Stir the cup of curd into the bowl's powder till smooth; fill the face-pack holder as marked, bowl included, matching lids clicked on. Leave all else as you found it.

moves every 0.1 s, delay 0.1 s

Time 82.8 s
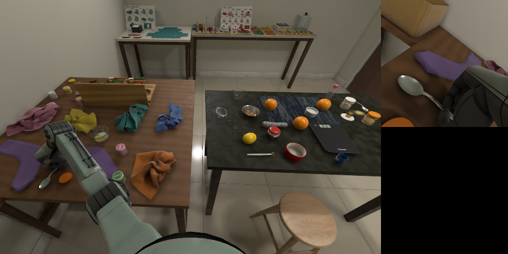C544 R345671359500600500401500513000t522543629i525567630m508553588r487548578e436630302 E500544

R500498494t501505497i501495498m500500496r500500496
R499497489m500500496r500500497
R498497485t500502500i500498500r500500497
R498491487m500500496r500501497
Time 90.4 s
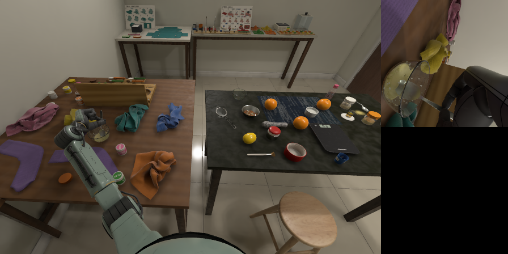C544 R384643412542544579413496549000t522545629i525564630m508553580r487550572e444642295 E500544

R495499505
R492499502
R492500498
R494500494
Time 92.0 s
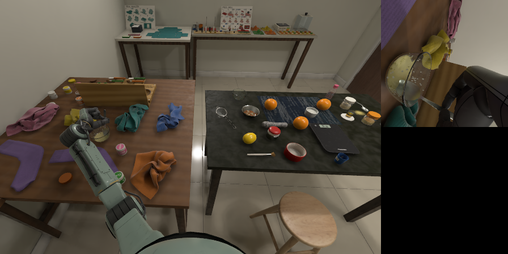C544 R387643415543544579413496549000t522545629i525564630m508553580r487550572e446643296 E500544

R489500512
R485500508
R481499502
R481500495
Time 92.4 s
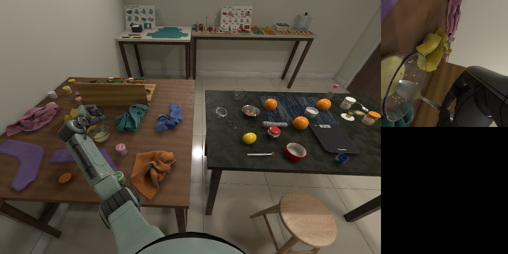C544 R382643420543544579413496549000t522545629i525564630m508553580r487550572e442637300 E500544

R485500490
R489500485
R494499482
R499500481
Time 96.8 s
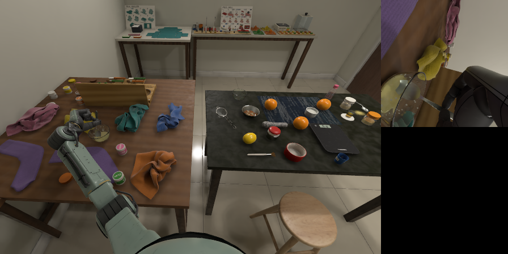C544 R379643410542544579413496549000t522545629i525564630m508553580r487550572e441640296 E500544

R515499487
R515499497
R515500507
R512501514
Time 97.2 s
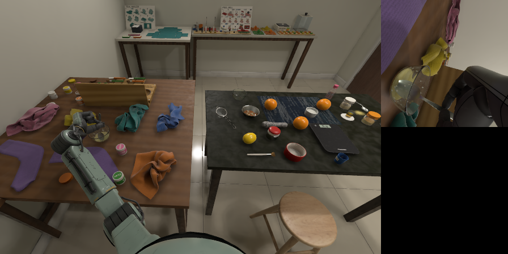C544 R385643407542544580413496549000t522545629i525564630m508553580r487550572e445646292 E500544

R508500517
R502499516
R498500516
R495500516
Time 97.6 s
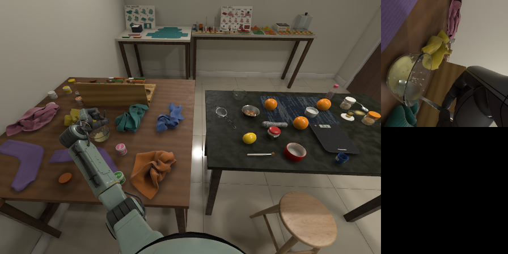C544 R388643414542544579413496549000t522545629i525564630m508553580r487550572e446644296 E500544

R491500514
R486499510
R483499505
R482499499
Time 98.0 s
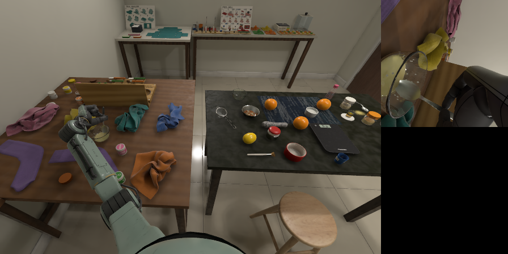C544 R383643419543544579413496549000t522545629i525564630m508553580r487550572e443638300 E500544

R483500493
R487500487
R491499483
R496499482
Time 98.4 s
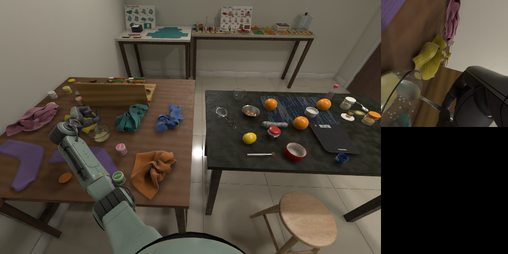C544 R376643415542544579413496549000t522545629i525564630m508553580r487550572e439635299 E500544

R501500481
R507500482
R512500485
R516500491
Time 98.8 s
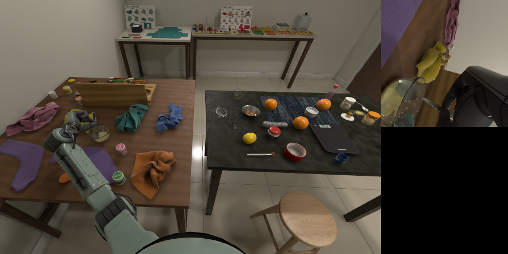C544 R377643407542544580413496548000t522545629i525564630m508553580r487550572e441641294 E500544

R519500496
R519501503
R516500509
R512500513
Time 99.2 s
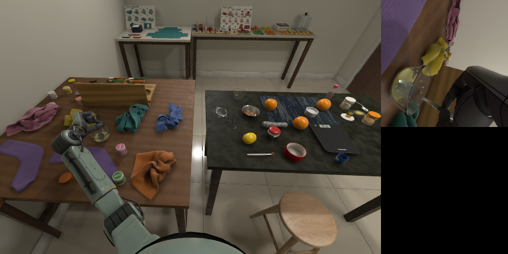C544 R385643407542544579413496549000t522545629i525564630m508553580r487550572e445646292 E500544

R508500516
R502500517
R498500516
R494499516
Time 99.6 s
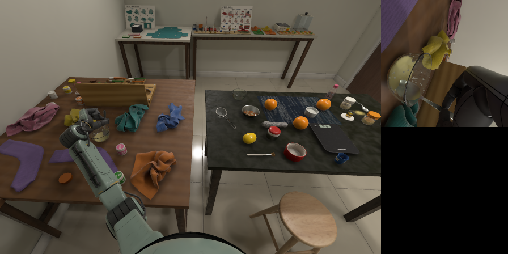C544 R388643414542544579413496549000t522545629i525564630m508553580r487550572e446644296 E500544

R491499514
R486499510
R483500505
R481499499
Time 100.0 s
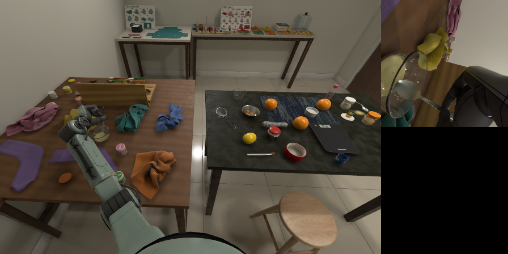C544 R383643419543544579413496549000t522545629i525564630m508553580r487550572e443638300 E500544

R483500493
R487500487
R491499483
R497499482
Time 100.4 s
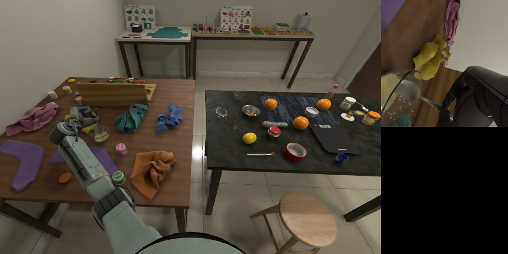C544 R376643415542544579413496549000t522545629i525564630m508553580r487550572e439635299 E500544

R501501481
R506500483
R510500485
R508500491
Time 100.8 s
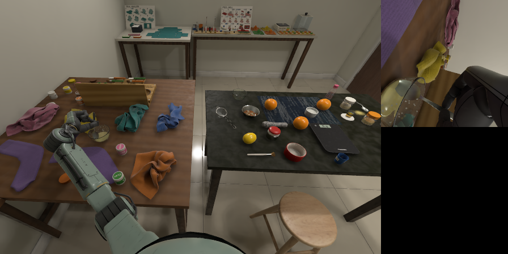C544 R377643408542544580413496549000t522545629i525564630m508553580r487550572e440640294 E500544

hold
hold
hold
R510500508
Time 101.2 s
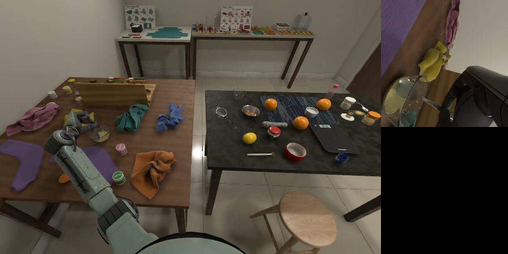C544 R378643406542544579413496549000t522545629i525564630m508553580r487550572e442643293 E500544

R519500515
R517500516
R509500513
R501500511
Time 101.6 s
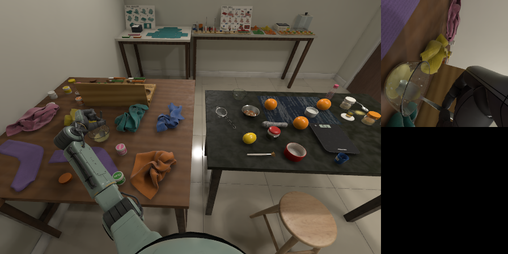C544 R384643412542544579413496549000t522545629i525564630m508553580r487550572e444643295 E500544

R494500510
R490499506
R488499501
R490500494
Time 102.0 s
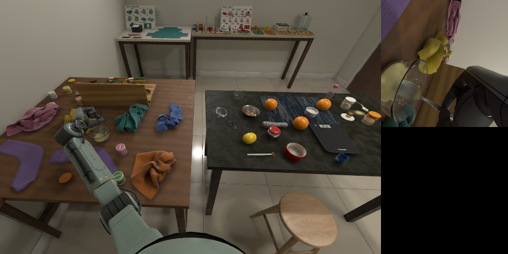C544 R382643415543544579413496549000t522545629i525564630m508553580r487550572e443640298 E500544

R493500490
R500500488
R506499488
R509500485
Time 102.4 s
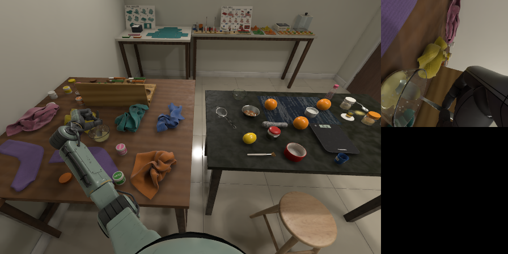C544 R380643411542544579413496549000t522545629i525564630m508553580r487550572e442640296 E500544

R510499483
R513499493
R515500506
R512501514
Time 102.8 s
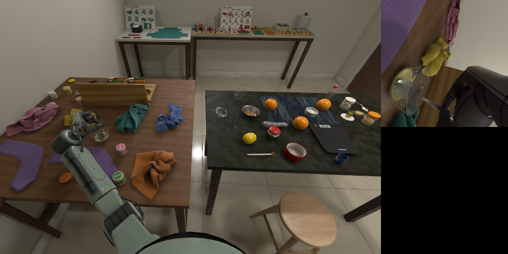C544 R385643407542544580413496549000t522545629i525564630m508553580r487550572e446646292 E500544

R508500517
R502499516
R498499516
R495500516
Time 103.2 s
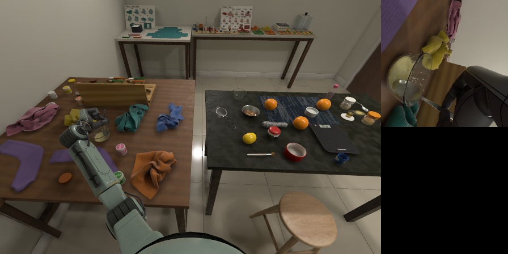C544 R388643414542544579413496549000t522545629i525564630m508553580r487550572e446644296 E500544

R491500514
R486499510
R483499505
R482500499
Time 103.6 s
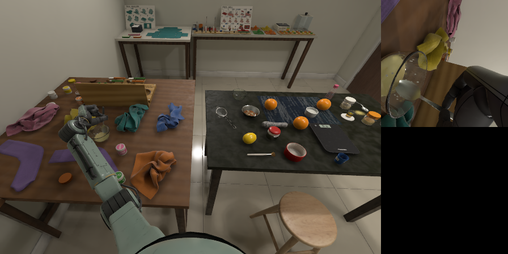C544 R383643419543544579413496549000t522545629i525564630m508553580r487550572e443638300 E500544

R483500493
R486500487
R491499483
R497499482
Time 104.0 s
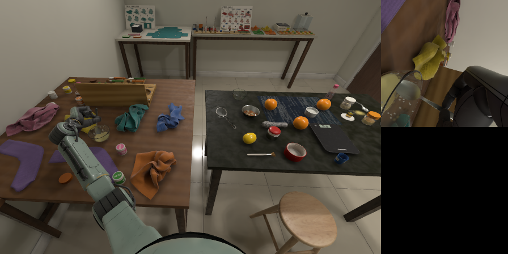C544 R376643415542544579413496549000t522545629i525564630m508553580r487550572e439635299 E500544

R501500481
R506500482
R512500485
R517500491
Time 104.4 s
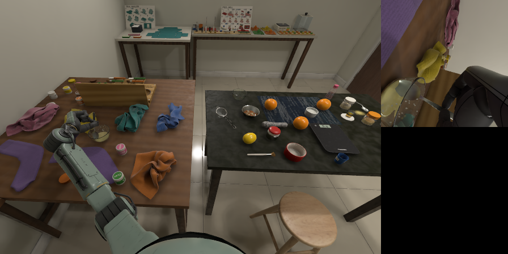C544 R377643407542544580413496548000t522545629i525564630m508553580r487550572e440640294 E500544

R519500496
R519501503
R517500509
R512500513
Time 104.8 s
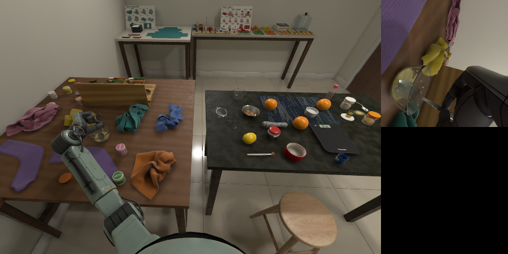C544 R385643407542544579413496549000t522545629i525564630m508553580r487550572e445646292 E500544

R507499516
R502500517
R498500517
R494499516
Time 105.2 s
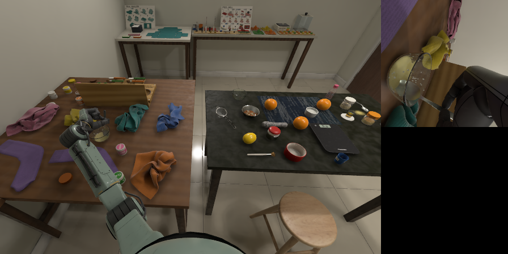C544 R388643414543544579413496549000t522545629i525564630m508553580r487550572e446644296 E500544

R491499514
R486500510
R483500505
R481499498
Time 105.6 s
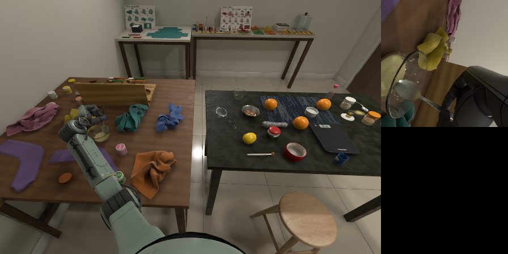C544 R383643419543544579413496549000t522545629i525564630m508553580r487550572e443638300 E500544

R483500493
R487500487
R491499483
R497500482
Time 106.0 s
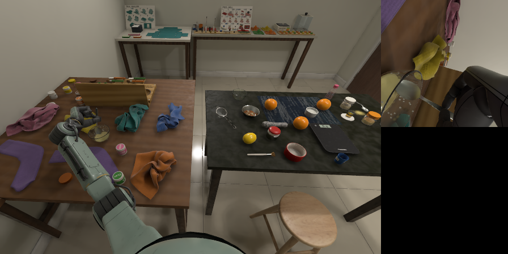C544 R376643415542544579413496549000t522545629i525564630m508553580r487550572e439635299 E500544

R501500482
R506500483
R512500486
R519500497
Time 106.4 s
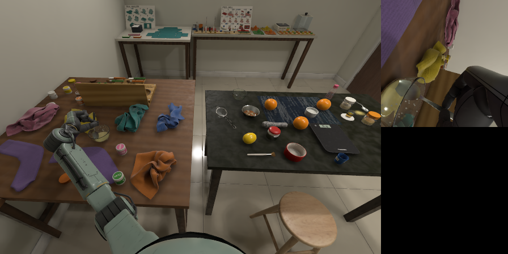C544 R377643408542544579413496548000t522545629i525564630m508553580r487550572e440640294 E500544

R523500509
R518501515
R510500516
R501499516
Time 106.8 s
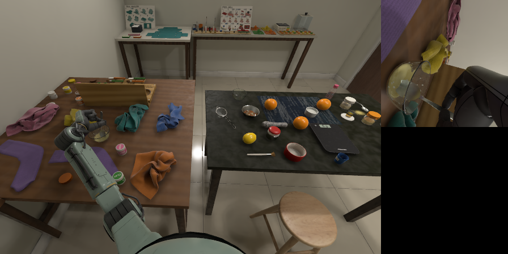C544 R385643411542544579413496549000t522545629i525564630m508553580r487550572e445644294 E500544

R493500514
R487500508
R484500501
R486500492
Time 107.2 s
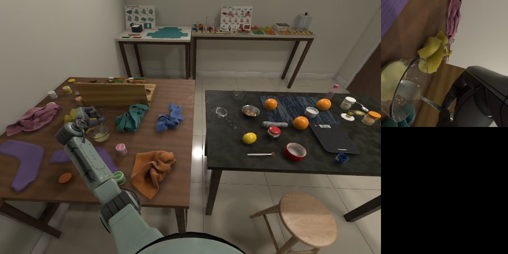C544 R382643416543544579413496549000t522545629i525564630m508553580r487550572e443639298 E500544

R491499486
R499500484
R507499487
R508495496
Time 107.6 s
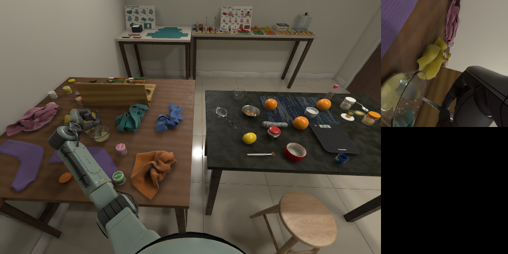C544 R379643411542544579413496549000t522545629i525564630m508553580r487550572e441640296 E500544

R506491504
R504486508
R503482507
R502477504
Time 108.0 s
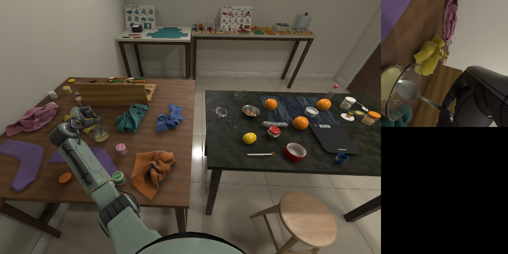C544 R382638412542544579413496549000t522545629i525564630m508553580r487550572e442640296 E500544

R501474501
R501476500
R500482500
R500489500
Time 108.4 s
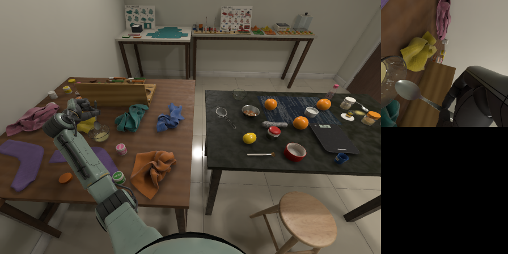C544 R382628413542544579413496549000t522545629i525564630m508553580r487550572e440637299 E500544

R500496500
hold
hold
R497503494497499501500
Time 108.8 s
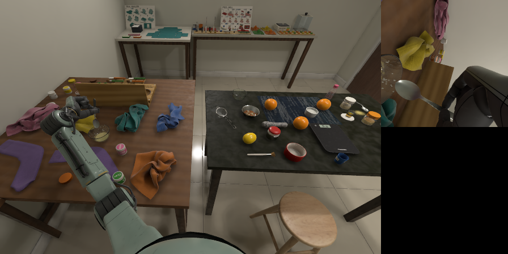C544 R382626413542544579413496549000t522545629i525564630m508553580r487550572e440636300 E500544

R493506487494498503500
R488509480490496504500
R485511475487495505500
R483511472485495506500
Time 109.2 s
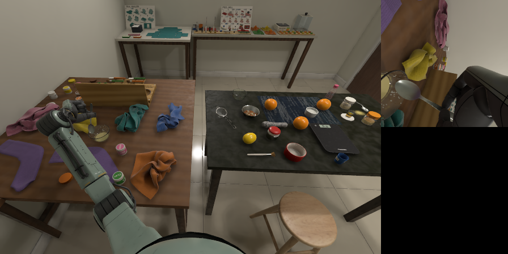C544 R378630406536554576411497545000t522545629i525564630m508553580r487550572e439636299 E500544

R482512471484494506500
R482511471483494506500
R482511471483494505500
R481510471483494505500
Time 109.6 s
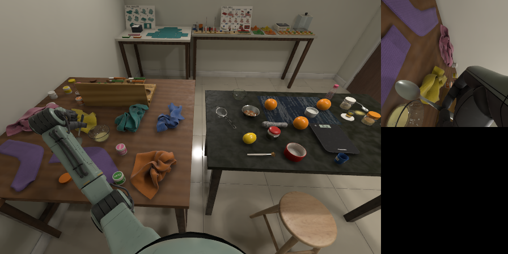C544 R369636392525574563407499538000t522545629i525564630m508553580r487550572e438636298 E500544

R481510471483494505500
R482510471483494505500
R482511472483494505500
R482514472483494505500
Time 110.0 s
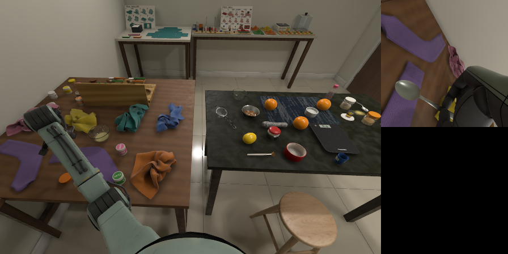C544 R360641378514589544404501529000t522545629i525564630m508553580r487550572e436633299 E500544

R481517472483495505500
R481520472483495504500
R482522473483494504500
R483523474484494504500
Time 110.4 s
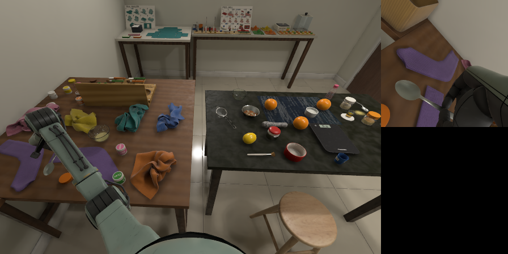C544 R351650365505598521402501520000t522545629i525564630m508553580r487550572e435632299 E500544

R484523477485495503500
R488519483489496502500
R492514489493498502500
R496507494496499501500
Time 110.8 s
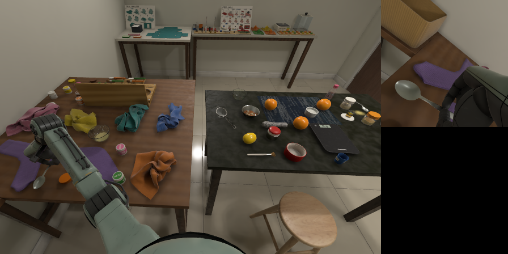C544 R345659355501600502401501513000t522545629i525564630m508553580r487550572e435631300 E500544

hold
hold
hold
R501507501
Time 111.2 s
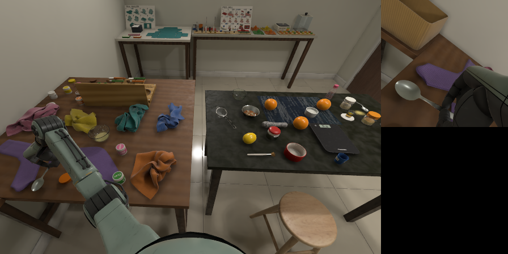C544 R344660354500600500401500512000t522545629i525564630m508553580r487550572e434631300 E500544

R501513501
R501517500
R500518500
R500515500
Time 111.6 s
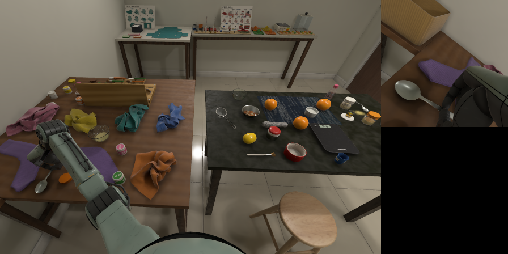C544 R344666354500600500401500512000t522545629i525564630m508553580r487550572e435632299 E500544

R500510500
R500506500
hold
hold
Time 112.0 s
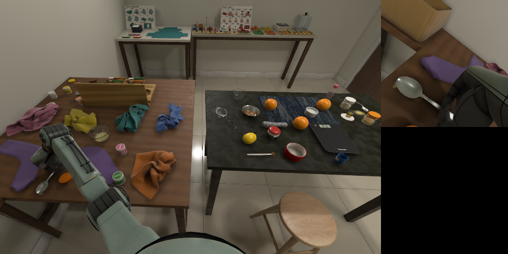C544 R344670354500600500401500512000t523544629i525565630m508553580r487550572e436633299 E500544

Rt500502499i500498499
Rt500501500i500499500
Rt500499500i500501500
hold
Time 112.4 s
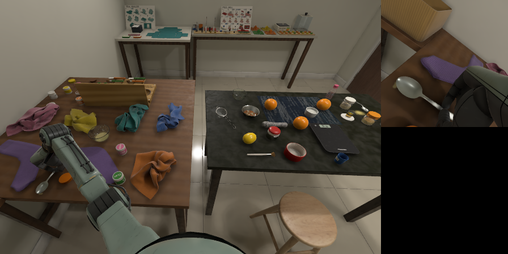C544 R344670354500600500401500512000t523544629i525565630m508553580r487550572e436633299 E500544

Rt500499500i500502500
Rt500498500
Rt500494500i499506500
Rt500490501i498511500m500499504r500499504
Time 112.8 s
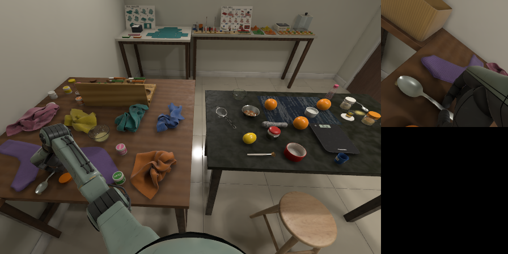C544 R344670354500600500401500512000t523542629i525567630m508553580r487550572e436633299 E500544

Rt500493500m500498505r500499506
Rt499498500i499505500m500498505r500499506
Rm500501505
Rt500501500r500499502
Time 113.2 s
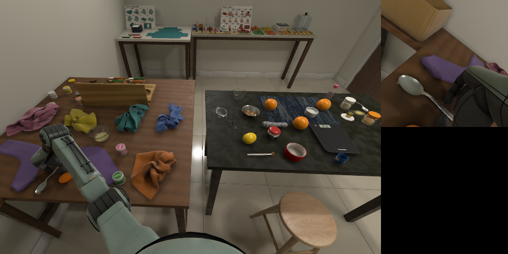C544 R344670354500600500401500512010t522535629i523577630m508551586r487549578e436634298 E500544

Rm500501502
Rm500501502r500500501
Rm500500501
hold
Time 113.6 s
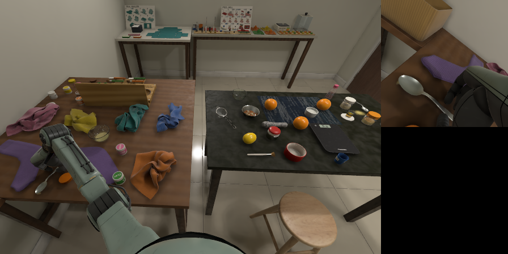C544 R344670354500600500401500512010t522536629i523577630m508552589r487548580e436634298 E500544

hold
R500494500
R501487500
R501481500
